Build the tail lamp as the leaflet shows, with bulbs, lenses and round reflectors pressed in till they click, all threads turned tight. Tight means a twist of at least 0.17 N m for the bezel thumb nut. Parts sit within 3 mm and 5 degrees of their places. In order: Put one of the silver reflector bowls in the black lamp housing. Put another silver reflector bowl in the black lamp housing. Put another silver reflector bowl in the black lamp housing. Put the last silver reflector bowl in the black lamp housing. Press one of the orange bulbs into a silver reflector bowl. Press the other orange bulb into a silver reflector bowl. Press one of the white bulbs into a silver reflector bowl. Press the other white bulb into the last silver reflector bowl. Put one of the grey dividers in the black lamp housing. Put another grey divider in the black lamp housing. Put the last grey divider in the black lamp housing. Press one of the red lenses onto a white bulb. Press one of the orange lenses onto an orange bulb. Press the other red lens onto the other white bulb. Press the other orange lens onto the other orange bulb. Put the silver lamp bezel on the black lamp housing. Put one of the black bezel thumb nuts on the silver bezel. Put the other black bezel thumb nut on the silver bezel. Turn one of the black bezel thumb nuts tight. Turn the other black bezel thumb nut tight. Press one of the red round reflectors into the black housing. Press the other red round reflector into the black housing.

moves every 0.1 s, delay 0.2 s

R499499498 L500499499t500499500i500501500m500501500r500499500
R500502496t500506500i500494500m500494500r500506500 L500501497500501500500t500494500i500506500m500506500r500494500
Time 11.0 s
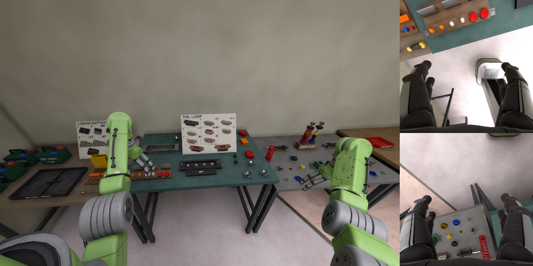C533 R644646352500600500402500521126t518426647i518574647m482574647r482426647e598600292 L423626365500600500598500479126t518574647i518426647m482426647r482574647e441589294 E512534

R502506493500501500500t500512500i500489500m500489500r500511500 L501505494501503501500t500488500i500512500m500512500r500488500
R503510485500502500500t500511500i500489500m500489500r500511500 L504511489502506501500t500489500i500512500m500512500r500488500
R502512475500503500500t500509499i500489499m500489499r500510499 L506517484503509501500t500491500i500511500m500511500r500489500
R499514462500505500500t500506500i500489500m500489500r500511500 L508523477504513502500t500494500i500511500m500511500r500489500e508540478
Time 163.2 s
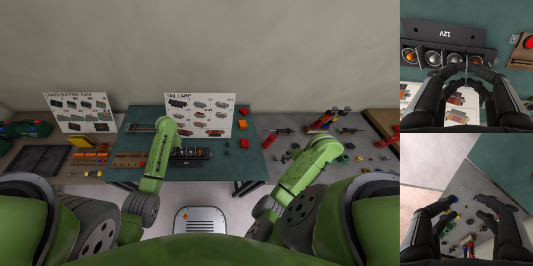C557 R617671315511599511437499578038t518473647i518527647m482527647r482473647e559634257 L463680342499600509400500493000t519507646i518493646m482493646r482506646e452626261 E500557

L499503499
hold
hold
hold
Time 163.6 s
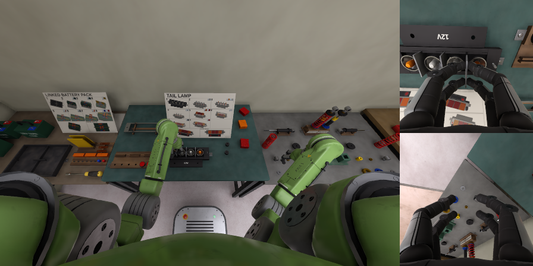C557 R617671315511599511437499578038t518473647i518527647m482527647r482473647e559634257 L464683342500599510400500500000t519507646i518493646m482493646r482506646e452627260 E500557

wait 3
L500501499
L500503499500499500500
L499504499500498500500
L499504499500498501500
L499504499
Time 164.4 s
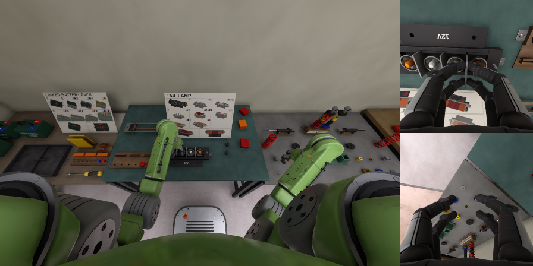C557 R617671315511599511437499578038t518473647i518527647m482527647r482473647e559634257 L464684342500599510400500498000t519507646i518493646m482493646r482506646e452627260 E500557

L500504499
L500504499
L499504499
L499503498
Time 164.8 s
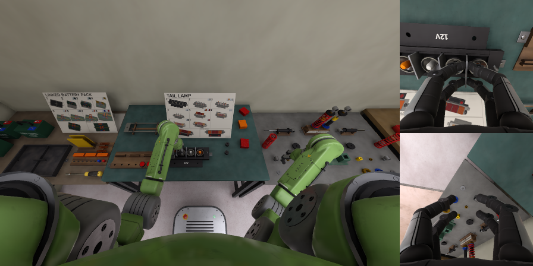C557 R617671315511599511437499578038t518473647i518527647m482527647r482473647e559634257 L464686342499600510400499497000t519507646i518493646m482493646r482506646e452628260 E500557

L499501497
L499501498499500500500
L500502501495500500500
L500503502493500500500
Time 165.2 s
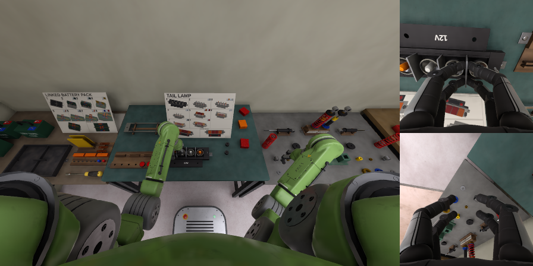C557 R617671315511599511437499578038t518473647i518527647m482527647r482473647e559634257 L464687342499600510400499497000t519507646i518493646m482493646r482506646e452628259 E500557

L499503503494500499500
L499503502496500499500
L500503500498500500500
L499504499
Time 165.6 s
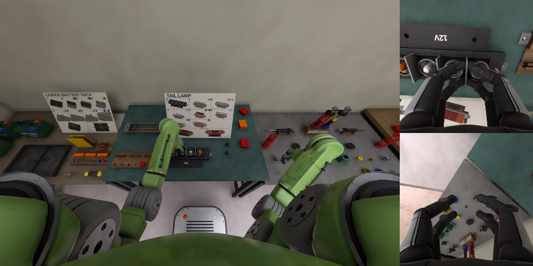C557 R617671315511599511437499578038t518473647i518527647m482527647r482473647e559634257 L464688343500600501400500497000t519507646i518493646m482493646r482506646e452627265 E500557

L499504499
L499503499
hold
hold
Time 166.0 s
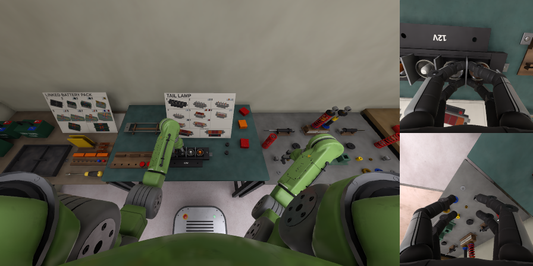C557 R617671315511599511437499578038t518473647i518527647m482527647r482473647e559634257 L464690343499600500400499497000t519507646i518493646m482493646r482506646e452627267 E500557

R495500503500496500500t500495500i500505500m500505500r500495500 L500501499t500495498i500508497m500507497r500492497
R491501508500491500500t500489500i500511500m500510500r500490500 L500500499t499500500i500501500m500501500r500499500
R487502512499483501500t500485500i500516500m500515500r500485500 Lt500501500i500499500m500499500r500501500
R483503516499476501500t500486500i500515500m500515500r500485500 L499499499t500501500i500498500m500499500r500502500
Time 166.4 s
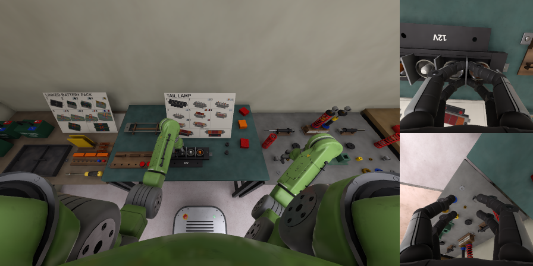C557 R616671316511599511434499575042t518471647i518529647m482529647r482471647e559634257 L464690343499600500400499497000t519508646i518493646m482492646r482507646e452627267 E500557

R478504522498467501500 L499497499t500502499i500498499m500498499r500502499
R474505526498460501500 L499493499t500503500i500497500m500498500r500503500
R472505528498457501500 L496484498500498500500t500503500m500497500e499499499
R471504529497455500500 L489476497501496500500i500497500r500504500
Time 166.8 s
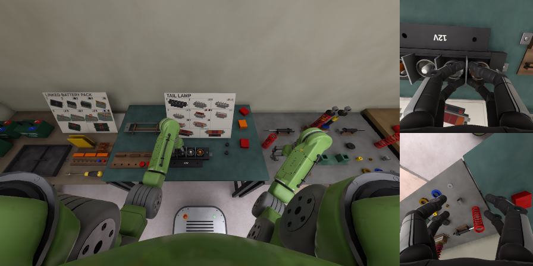C557 R608673325504599511409499541073t518455647i518544647m482545647r482455647e559633259 L464689343499600500400499497003t518510646i518491646m482490646r482509646e452627267 E500557

R470505530497455500500 L473476495503491500500i500497500r500503500
R470505530498455500500 L456479492504486499500t500501500
R469505529498455499500 L444482489504483500500m500499500
R469505529499455498500 L438485488504482501500
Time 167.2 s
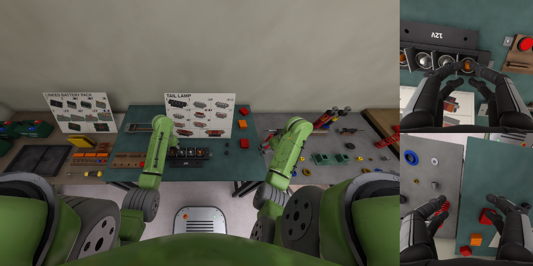C557 R595676338497600507403499475075t518455647i518545647m482546647r482454647e560630267 L455680341500600503401500487009t518512646i518487646m482488646r482513646e451626264 E500557

R470505530499454498500 L437487489505481501500
R471506530499456498500 L438487489505482501500
R474507526500461498500 L445488490504484502500
R479508521500467498500 L454490492503486502500
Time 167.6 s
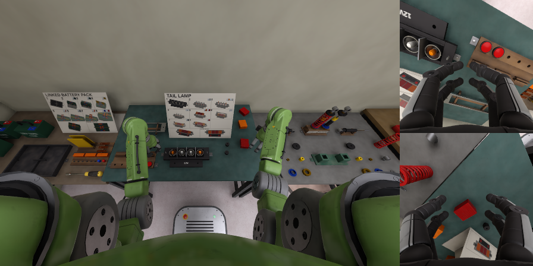C557 R584678350497600502435499424075t518455647i518545647m482546647r482454647e560627277 L433674338498600509407502464010t518513646i518487646m482487646r482513646e448625257 E500557

R485509514500475498500 L465494494502490502500
R489510510501483499500 L474497495502493502500
R494509504501490500500 L485500496501496501500
R499505501501496500500 L493501497500498501500
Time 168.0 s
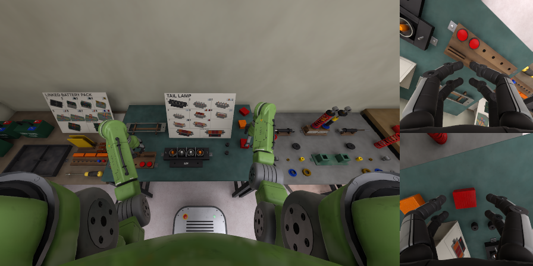C557 R574683360500600499483499401075t518455647i518545647m482546647r482454647e557624285 L411670334494599514417503445010t518513646i518487646m482487646r482513646e445624256 E500557

R500502499
hold
hold
hold
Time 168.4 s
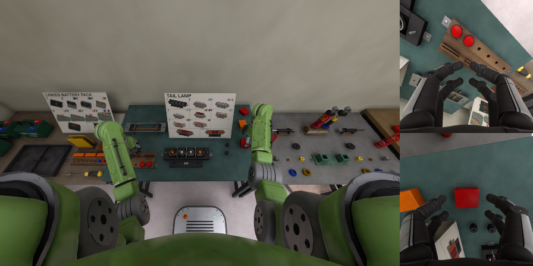C557 R573685361500600500489500401075t518455647i518545647m482546647r482454647e557625286 L408671333493599514418502442010t518513646i518487646m482487646r482513646e445625257 E500557

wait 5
L501499499
hold
hold
hold
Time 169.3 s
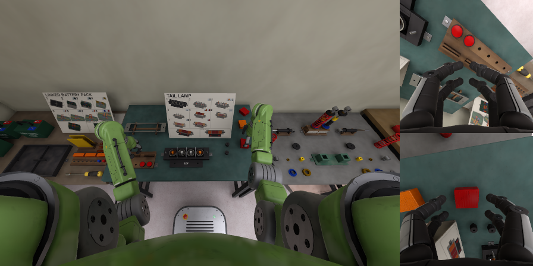C557 R573685361500600500489500401075t518455647i518545647m482546647r482454647e557625285 L408670334493599514418502442010t518513646i518487646m482487646r482513646e445625257 E500557

R500503499
R500508499
R500515498500499500500
R500519498
R500518498
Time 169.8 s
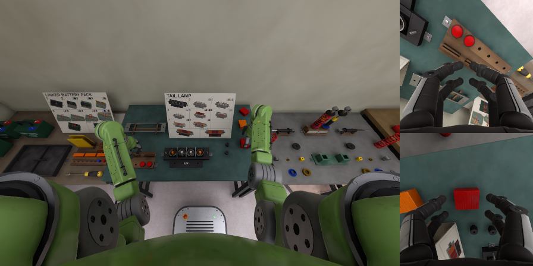C557 R573687361500600500489500401075t518455647i518545647m482546647r482454647e557625285 L408670334493599514418502442010t518513646i518487646m482487646r482513646e445625257 E500557

R500514499
R500509499
R500504499
R500501499
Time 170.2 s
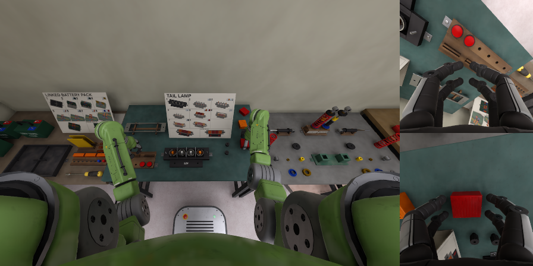C557 R573695361500600500490500401075t518455647i518545647m482546647r482454647e557627285 L408670334493599514418502442010t518513646i518487646m482487646r482513646e445625256 E500557

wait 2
Rt500503500i500498500m500498500r500502500
Rt500508500i500492500m500492500r500508500
Rt500512500i500488500m500489500r500511500
Rt500511500i500488500m500489500r500512500
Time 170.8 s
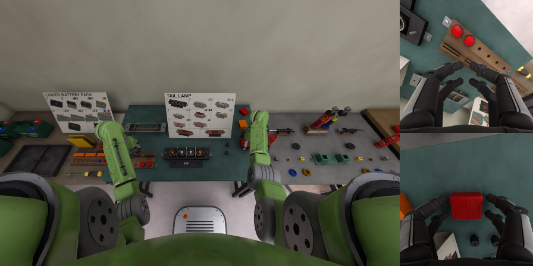C557 R573696361500600500490500401073t518456647i518545647m482545647r482455647e557627285 L408671334493599514418502442010t518513646i518487646m482487646r482513646e445625257 E500557

Rt500503499i500495499m500495499r500505499
Rt500513497i500480496m500481496r500519496
Rt500525493i500465488m500466489r500533489
Rt500530490i500458484m500459485r500540485
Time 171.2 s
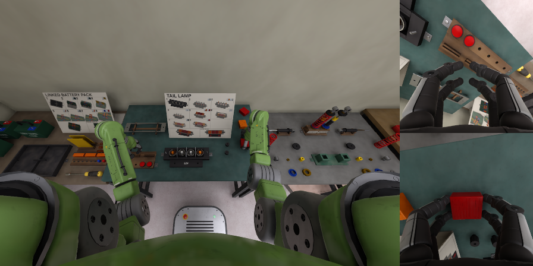C557 R573696361500600500490500401057t518464647i518537647m482537647r482464647e557627285 L408671334493599514418502442010t518513646i518487646m482487646r482513646e445625256 E500557

hold
Ri500460485m500461486
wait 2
R500494499500499500500 L495499494500498500500
R500486499 L489499489500496500500
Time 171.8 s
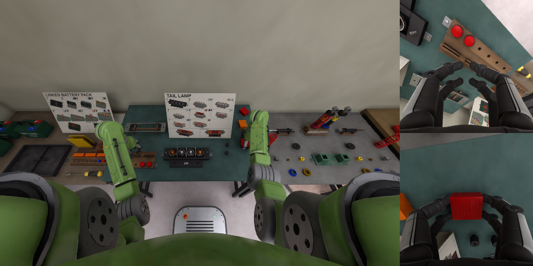C557 R573696361500600500490500401053t518466646i518535646m482535646r482466646e557627285 L408670334493599514418502442010t518513646i518487646m482487646r482513646e445625256 E500557

R500475499 L481499482500493500500
R497467498 L472499474500489500500
R479466495500499500500 L463498464501485500500
R459471492500498500500 L456498456500482500500e499503492
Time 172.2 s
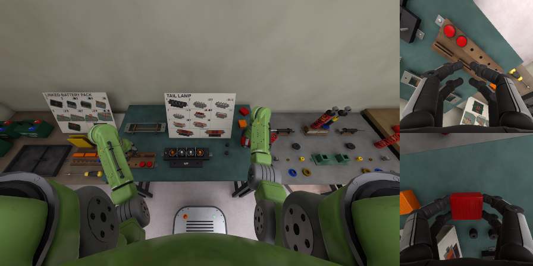C557 R573688361500600500491500400053t518466646i518535646m482535646r482466646e557626285 L402670328492599513423502436010t518513646i518487646m482487646r482513646e445625255 E500557

R443483489 L453498452500479500500
R433493487499498500500 L453498449500478500500
R430498487 L455498447499478501500
R431499487500498501500 L458499444499478501500
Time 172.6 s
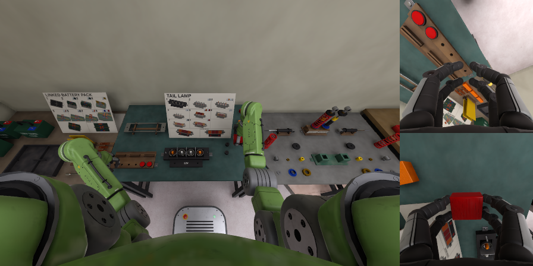C557 R554678358501600501493501400053t518466646i518535646m482535646r482466646e551625281 L383670309489599512445504417010t518513646i518487646m482487646r482513646e444625251 E500557

R431500487500498501500 L462499442499478501500
R431500487499498501500 L467499439499479500500
R431499487500498501500 L472499436499479500500
R432499487500498501500 L476500436499479501500
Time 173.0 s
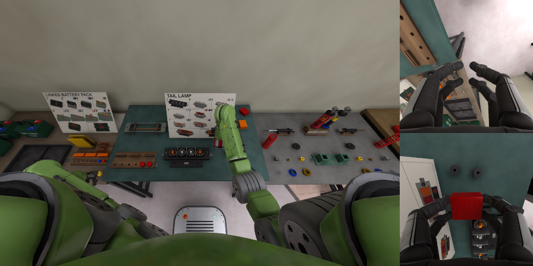C557 R523678352501600500496500400053t518466646i518535646m482535646r482466646e542627278 L365669285487599507474503403010t518513646i518487646m482487646r482513646e443625250 E500557

R431498487500498501500 L481500442499481501500
R433499487500498501500 L485500450499483501500
R441500489 L488501462499488501500
R450502491500499501500 L492502473499492500500
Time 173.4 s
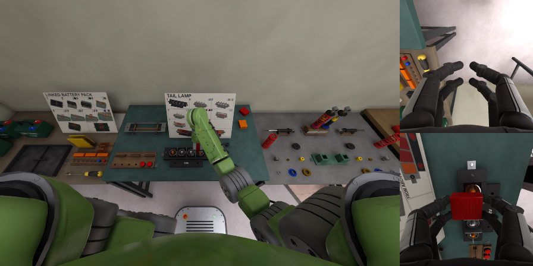C557 R497677347501600500498500400053t518466646i518535646m482535646r482466646e532626280 L356670262486599504500504400010t518513646i518487646m482487646r482513646e440624248 E500557

R464506493 L497503484499495500500
R477509495500499501500 L499502492
R490508497
R498505499
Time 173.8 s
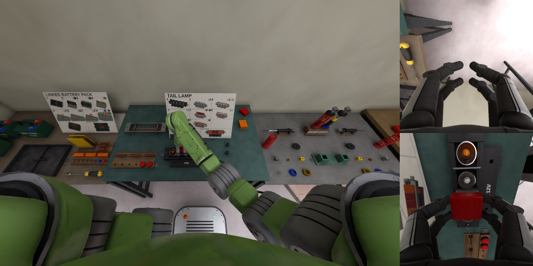C557 R475679344501600500500500400053t518466646i518535646m482535646r482466646e522624283 L353671249485599501514503401010t518513646i518487646m482487646r482513646e438625246 E500557

R501503499
hold
R501499499500500501500
hold
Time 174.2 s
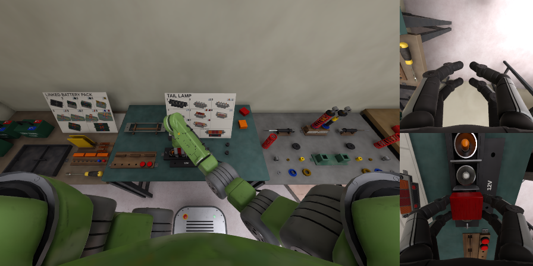C557 R472682343501600500501500400053t518466646i518535646m482535646r482466646e520624283 L352671249485599500514503401010t518513646i518487646m482487646r482513646e437625246 E500557

hold
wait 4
L502499499
hold
hold
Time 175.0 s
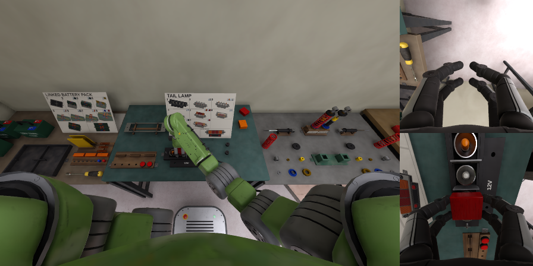C557 R472682343500600500501500400053t518466646i518535646m482535646r482466646e520624283 L352671249485599500514503401010t518513646i518487646m482487646r482513646e437625246 E500557

hold
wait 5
R501500499500500498500
R501501499500500495500
R502502499500500493500
